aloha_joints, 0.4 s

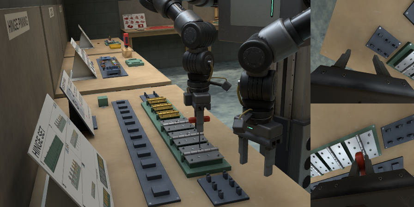R joints 94 -14 -122 89 -57 4 -140, 434 55 120, 0 0 -100, 46 89 0, 15. L joints 92 40 -124 107 -58 -7 -26, 466 306 104, 0 0 -100, -1 -100 0, 66. Torso joints 924. Base. Camera 1050 781 514, -51 -80 -31, -83 55 -6
[1.608, 0.693, -2.167, 1.868, -1.012, -0.129, -0.448, 0.60, 1.637, -0.239, -2.129, 1.553, -1.001, 0.071, -2.436, 0.14, 0.924, 0.000, 0.000, 0.000]

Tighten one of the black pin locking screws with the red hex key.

[1.607, 0.691, -2.167, 1.866, -1.012, -0.129, -0.448, 0.60, 1.689, -0.270, -2.208, 1.567, -0.902, 0.111, -2.913, 0.00, 0.924, 0.000, 0.000, 0.000]
